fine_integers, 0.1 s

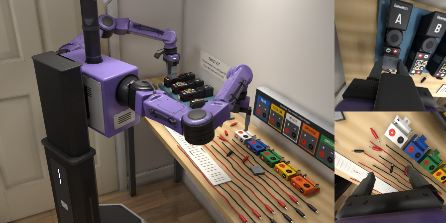R 346 -470 117, 0 0 -100, 42 -91 0, 88. L 628 99 82, 4 -8 -100, -38 -92 6, 40. Base. Camera -723 -1062 823, 66 58 -48, 67 -75 1
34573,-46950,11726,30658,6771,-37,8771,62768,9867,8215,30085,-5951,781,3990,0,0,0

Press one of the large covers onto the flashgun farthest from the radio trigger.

34610,-46998,11682,30664,6772,-43,8771,62807,9781,7907,30648,-6064,244,2990,4,0,-3
